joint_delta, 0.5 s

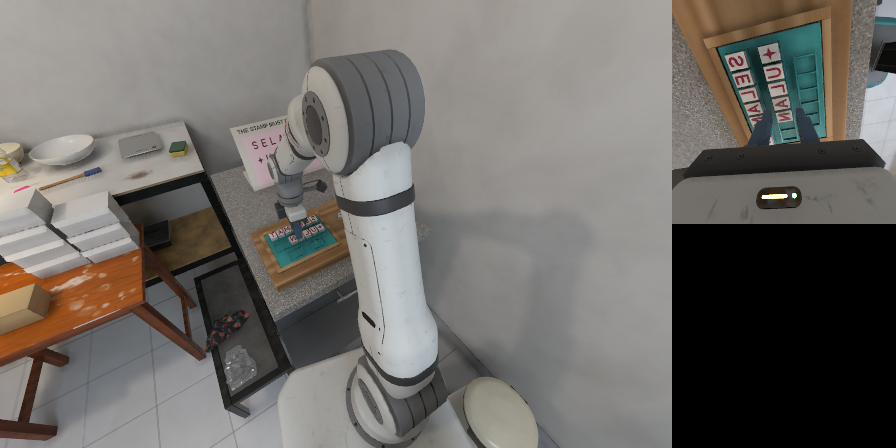R joints -12 19 114 0 47 94, 514 94 91, 0 0 -100, -99 -13 0, 34. Torso joints 474. Base. Head -17 46. Camera 1 126 637, 66 -20 -72, -29 -96 0

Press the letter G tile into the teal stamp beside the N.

R621490501497512836500
